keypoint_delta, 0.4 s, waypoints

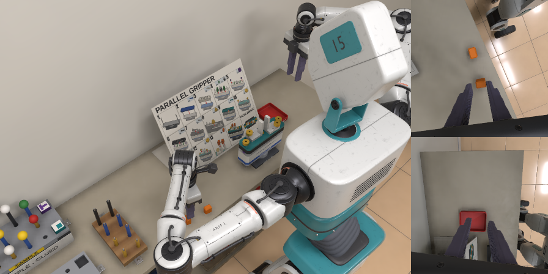R 338 1009 1243, -1 100 -1, 54 0 -84, 35. L -62 1157 727, 0 100 0, 42 0 -91, 30. Base. Camera 2070, 0 74 67, 100 0 0

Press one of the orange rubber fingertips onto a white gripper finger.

R500500500500500500500500500 L499514496500500500498500500 B500500500
